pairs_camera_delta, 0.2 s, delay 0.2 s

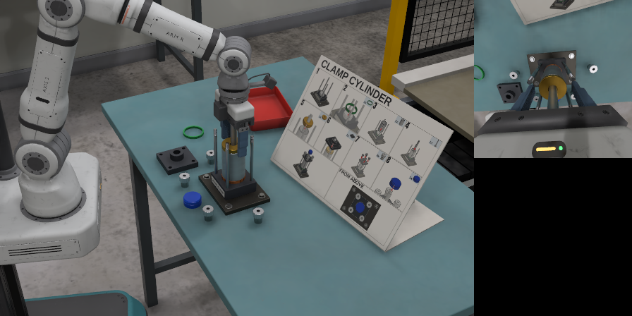R -8 -37 1573, -1 82 58, 45 52 -73, 75. Camera 1027, 0 -81 -58

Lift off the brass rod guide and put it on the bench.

position x=-1 y=+0 z=+0 rotation rx=+0.0 ry=+0.3 rz=-0.4 grip=-31
